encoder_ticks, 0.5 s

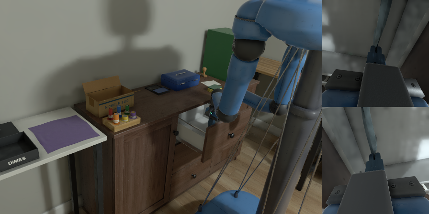R joints 5 -8 101 0 -91 -95, 392 -244 692, 4 0 -100, 100 0 4, 3. L joints -47 14 75 -2 -87 -43, 393 -106 690, 5 0 -100, -100 0 -5, 3. Torso joints 636. Base. Camera -430 1144 1511, 64 -63 -44, -67 -74 7
2110,1956,3197,2053,1017,964,3,1516,2208,2897,2025,1060,1558,3,636,0,0,2048

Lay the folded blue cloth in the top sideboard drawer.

2105,2007,3014,2060,1247,965,0,1536,2275,2665,1954,1291,1566,0,636,0,0,2048
